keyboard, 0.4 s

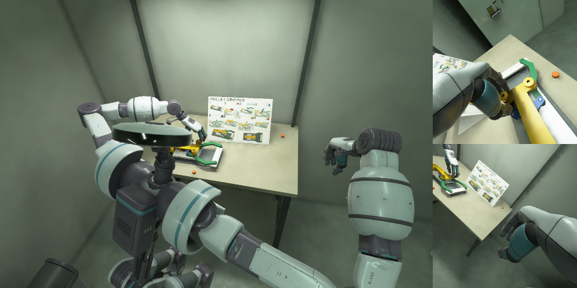R 409 690 612, -1 100 0, -1 0 100, 28, tips 22 33 153, 34 82 155, 9 82 154. L -185 969 1119, 0 100 1, -97 0 26, 37, tips 21 -31 153, 34 -87 155, 9 -90 155. Base. Camera 1075, -4 67 74, 100 6 0

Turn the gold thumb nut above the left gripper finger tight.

L> a4 f1 s23 x6 index 0 -2 0 middle 0 2 0 B 0 0 0.1
